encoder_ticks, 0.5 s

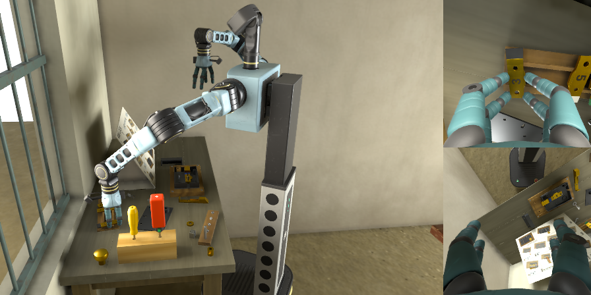R joints 123 47 -88 124 123 -98 -10, 325 -127 423, 0 0 -100, 0 100 0, 112, tips 19 -66 131, 19 66 131, -19 66 131, -19 -66 131. L joints 78 74 -119 78 -84 49 -43, 400 514 23, 0 0 -100, 71 -71 0, 21, tips 19 18 131, 19 -19 131, -19 -17 131, -19 18 130. Torso joints 804. Base. Camera -387 1404 830, 34 -85 -40, -92 -38 2
3444,2583,1043,3456,3448,930,1929,112,19,-66,131,19,66,131,-19,66,131,-19,-66,131,2936,2895,695,2934,1094,2610,1558,21,19,18,131,19,-19,131,-19,-17,131,-19,18,130,804,0,0,2048

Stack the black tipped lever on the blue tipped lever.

3445,2584,1043,3457,3448,930,1929,112,19,-66,131,19,66,131,-19,66,131,-19,-66,131,2992,2970,712,3092,996,2679,1556,7,19,4,125,19,3,121,-19,4,122,-19,-1,123,804,0,0,2048
